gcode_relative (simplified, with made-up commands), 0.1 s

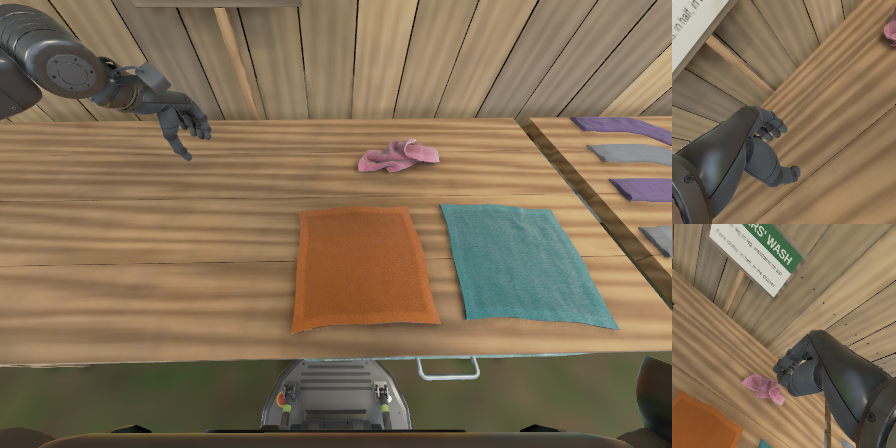R 508 -55 1231, 17 3 -98, 97 17 17, 0, tips 13 43 122, 23 50 126, 4 51 125, -13 51 122, -28 53 109. L 560 302 961, 0 0 -100, -99 17 0, 57, tips 15 -11 124, 21 -83 125, 4 -83 125, -12 -83 121, -28 -85 109. Base. Head 0 47. Camera 146 1 1262, 56 0 -83, 0 -100 0

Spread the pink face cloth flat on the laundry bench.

T1 G91 G1 X3.6 Y-2.9 Z-3.4 A-0.3 B0.0 C0.6 S0.0
T1 M100 (thumb) 0.0 -4.5 0.3
T1 M100 (index) 0.3 3.9 1.4
T1 M100 (middle) 0.3 3.5 0.9
T1 M100 (ring) 0.0 2.8 0.5
T1 M100 (little) -0.5 2.8 0.5
T2 G91 G1 X0.0 Y0.0 Z0.0 A0.0 B0.0 C0.0 S57.8
